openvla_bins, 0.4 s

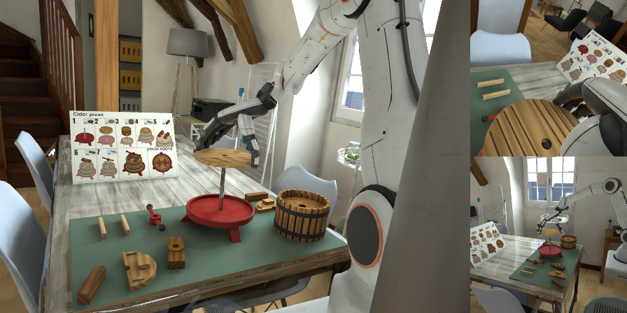R -28 2 920, -20 98 10, -89 -22 41, 136, tips 22 -26 169, 30 161 169, 6 162 169, -18 159 167, -40 156 140. Base. Camera 463, 9 -96 -25

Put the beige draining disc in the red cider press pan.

125 164 138 109 123 141 255 128 128 128 128 128 128 128 128 128 128 128 128 128 128 128 128 128 128
